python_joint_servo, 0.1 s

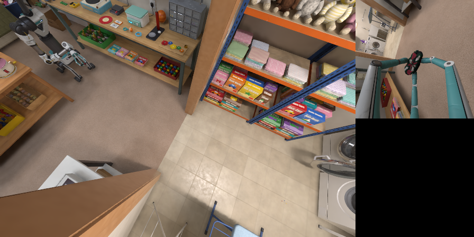R joints 29 11 -57 119 -54 -87 -110, 624 -62 493, 83 -26 -50, -46 20 -87, 39, tips 0 -27 199, 21 12 199, -22 12 198. Torso joints 15. Base. Camera 2386 -650 1848, -13 34 -93, 88 47 5
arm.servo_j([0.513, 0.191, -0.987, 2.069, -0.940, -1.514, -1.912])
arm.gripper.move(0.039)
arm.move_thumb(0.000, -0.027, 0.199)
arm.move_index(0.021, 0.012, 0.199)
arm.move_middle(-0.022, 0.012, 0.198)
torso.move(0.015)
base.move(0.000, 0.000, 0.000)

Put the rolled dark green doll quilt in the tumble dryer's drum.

arm.servo_j([0.534, 0.234, -1.014, 2.119, -0.976, -1.494, -1.971])
arm.gripper.move(0.024)
arm.move_thumb(0.000, -0.011, 0.194)
arm.move_index(0.006, -0.002, 0.193)
arm.move_middle(-0.007, -0.001, 0.192)
